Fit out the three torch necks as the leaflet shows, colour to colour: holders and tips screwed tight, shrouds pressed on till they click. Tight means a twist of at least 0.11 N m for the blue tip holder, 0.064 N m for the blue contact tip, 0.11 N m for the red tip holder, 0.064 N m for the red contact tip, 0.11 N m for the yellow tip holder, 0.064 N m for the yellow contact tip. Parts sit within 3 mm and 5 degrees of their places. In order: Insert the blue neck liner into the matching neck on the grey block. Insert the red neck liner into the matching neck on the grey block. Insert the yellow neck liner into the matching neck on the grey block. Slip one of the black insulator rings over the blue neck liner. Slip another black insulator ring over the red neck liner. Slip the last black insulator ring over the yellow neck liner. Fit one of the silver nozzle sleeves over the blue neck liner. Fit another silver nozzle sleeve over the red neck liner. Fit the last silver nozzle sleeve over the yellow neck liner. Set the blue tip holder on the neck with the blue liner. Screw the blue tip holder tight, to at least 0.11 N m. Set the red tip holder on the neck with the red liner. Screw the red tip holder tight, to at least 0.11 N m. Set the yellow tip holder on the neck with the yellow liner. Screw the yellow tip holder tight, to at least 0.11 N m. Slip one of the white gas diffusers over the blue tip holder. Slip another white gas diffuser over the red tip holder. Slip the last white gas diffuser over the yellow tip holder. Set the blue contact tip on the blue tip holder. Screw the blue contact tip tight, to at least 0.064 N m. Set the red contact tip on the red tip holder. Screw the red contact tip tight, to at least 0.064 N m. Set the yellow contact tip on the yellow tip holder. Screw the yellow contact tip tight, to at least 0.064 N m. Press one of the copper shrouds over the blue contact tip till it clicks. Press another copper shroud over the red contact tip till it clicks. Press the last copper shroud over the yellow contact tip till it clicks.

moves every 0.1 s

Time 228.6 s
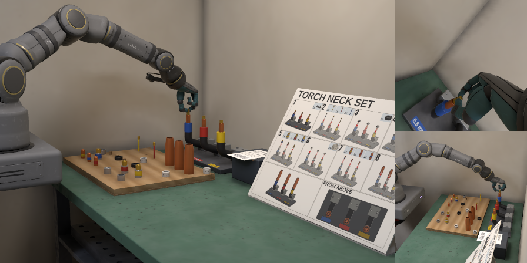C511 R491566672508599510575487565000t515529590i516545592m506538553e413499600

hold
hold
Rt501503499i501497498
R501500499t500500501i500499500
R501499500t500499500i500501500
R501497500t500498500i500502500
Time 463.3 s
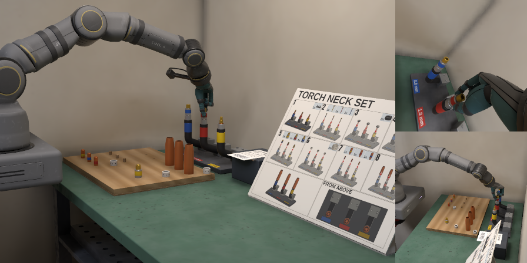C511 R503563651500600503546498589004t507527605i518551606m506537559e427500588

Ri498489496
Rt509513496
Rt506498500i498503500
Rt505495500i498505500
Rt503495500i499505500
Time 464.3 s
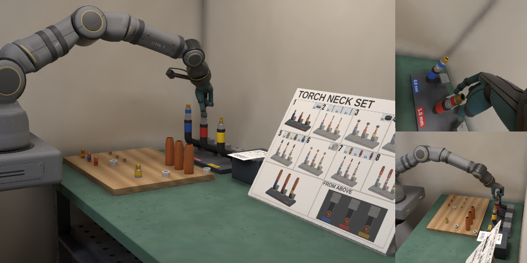C511 R503563651500600503547498588007t501525605i524553606m506537559e427499588

Rt505511499i496489498
Rt509512498i493487496
Rt511507499i495491497
Ri496492497
Ri496492496
Rt510508498i495492496
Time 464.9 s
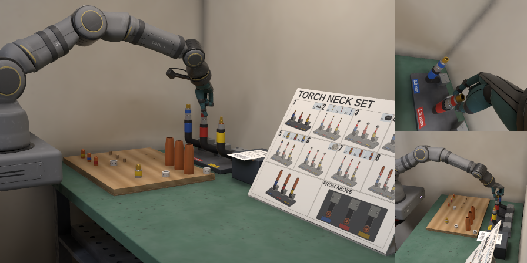C511 R503563651500600503546498589000t503530604i522548606m506537559e427500588

Rt511508497
Rt512509497i495491496
Rt513509497i495490496
hold
Rt512510497
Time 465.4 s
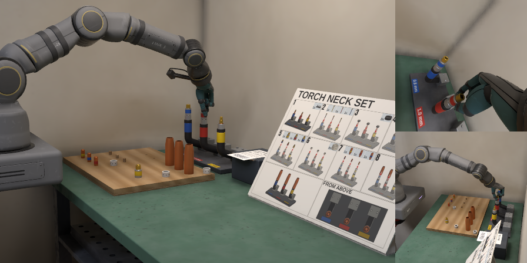C511 R504563651500600503546498589002t505529603i515551606m506537559e427500588

Rt508508498i501490497
R497499500t507500499i500497499
Rt507493501i499505500
Rt507492501i499506500
hold
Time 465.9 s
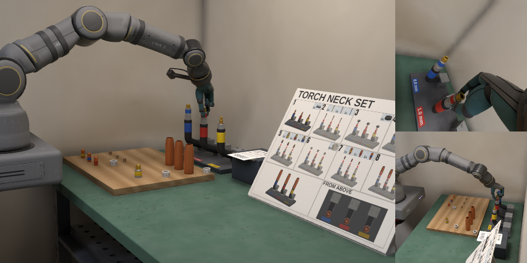C511 R503563651500600503546498589009t512524604i513555605m506537559e427500588

Rt501497500
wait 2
Rm500500501
Rm499499503
hold
Rt499502500i500496500
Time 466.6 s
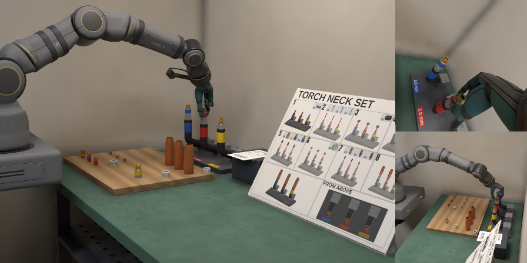C511 R503563651500600503547498588013t513521604i513558606m505536562e427499588

R500500500499500500500t499504500i500494500m500500501
R500500500497500500500
Rt500504501i501494500
Rt501500500i500497499
Rt502513496i503484494m500500499
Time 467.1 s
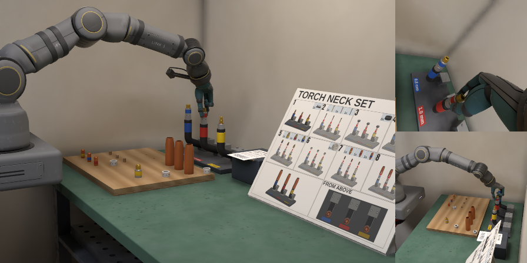C511 R503563651500600500547500589008t513524605i513553606m505536562e427500589

Rt503527488i505472486m500500497
Rt505535482i508465479
Rt504534482m500500497
Ri507465479m500500497
hold
R500499500500501500500m500500497
R499499500500503500500
R499499500500506500500
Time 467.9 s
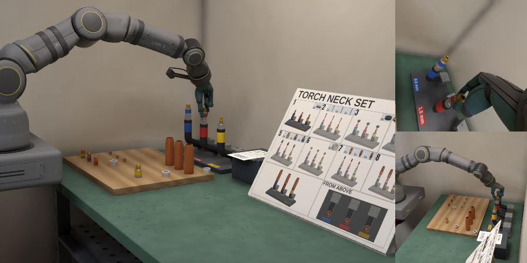C511 R503564651500600500548500588005t514527604i513551605m505537556e426500589

R499499500500508500500t503533482m500500498
R499499500500510500500
R499499500500511500500
R499499500500512500500m500501498
R500499500500511500500
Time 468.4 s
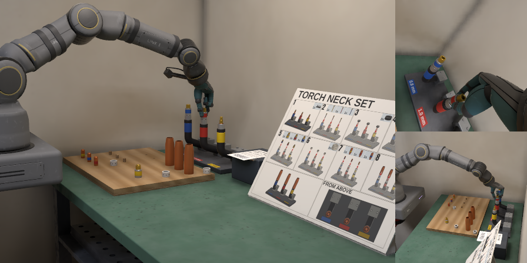C511 R503564651500600500560500580005t511527604i513551605m505537554e423498591

R500499500500508500500
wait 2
R500499499
Rt508534482
hold
R500499499500502500500
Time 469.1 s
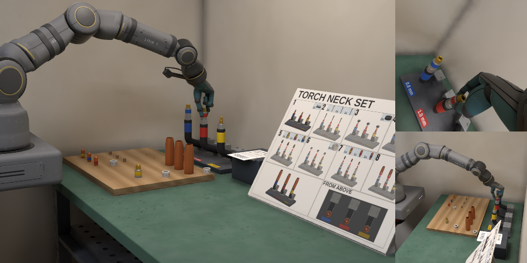C511 R503564651500600500565500576005t510526604i514551605m505538553e422498592

R500499499500505500500
R500498499500507500500
R500498499500507500500
R500499499500507500500t509534482
R500499499500507500500
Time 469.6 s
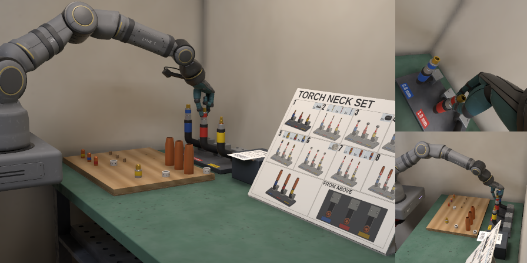C511 R503564651500600500572500569005t509526604i514551605m505538553e420498594

R500499499500507500500
R499498499500507500500t511534481i507467480
R500498499500508500500
R500498499500508500500
R500499499500508500500
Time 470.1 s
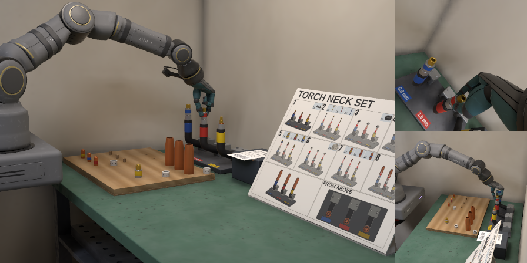C511 R503564651500600500578500562005t509527603i514550605m505538553e418498596

R500499499500507500500
R500499499500500500500
Rt513534481
hold
hold
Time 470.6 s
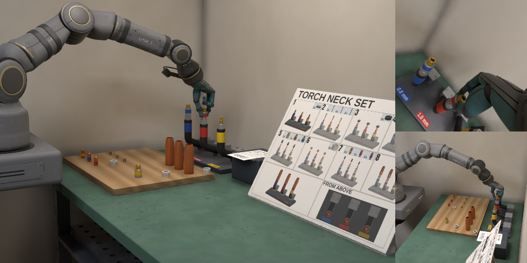C511 R503564651500600500580500561005t509526603i514550605m505538553e417498596

hold
Rt513533483i506470483
Rt506516495i502485494
Rt500499500i500501500
hold
Rt500498500i500501500
Rt501498500i500501500
Rt501497500i500503500
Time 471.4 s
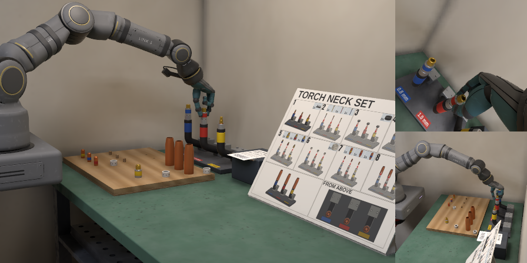C511 R503564651500600500580500560010t508523604i513554606m505538553e417498596

Rt503492500i500509500m500498503
Rt503494501m500499506
Ri499505500m500499506
Rm500500505
Rt501500500m500500504
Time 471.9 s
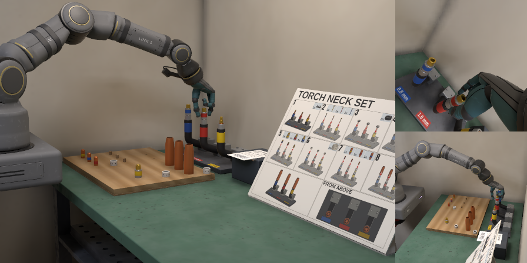C511 R503564651500600500580500560019t511517605i513561605m505536559e417498596

hold
hold
R500499499t501500500
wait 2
R501490499t500497500i500503500
R500479499t500496500i500504500
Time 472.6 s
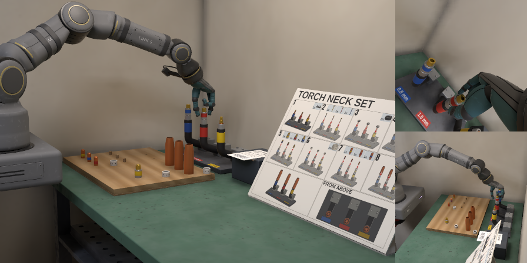C511 R503563651500600500580500560019t513517605i513562606m505536562e417498596

R499463497500498500500m500500501
R495453493500496500500
R487453481500494500500
R478461469500492500500
R469477457500490500500
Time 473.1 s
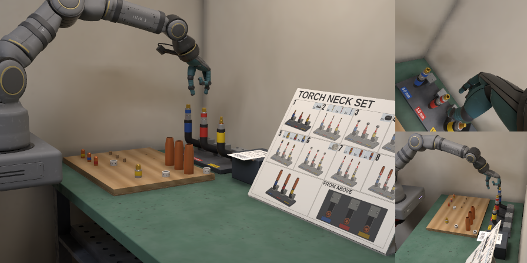C511 R499546646500600501576499565025t512513605i512565606m505536563e413488590

R464491450500489501500
R461505447500488501500
R460514447499487501500
R461521448499487501500
R462525449499487501500
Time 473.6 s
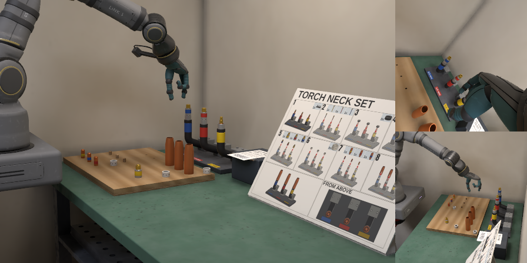C511 R483547625501600501564499577025t512513605i512565606m505536563e403472572

R464529451499487501500
R465533452499487501500
R466537454499488501500
R468540456500488501500
R470544459500489500500
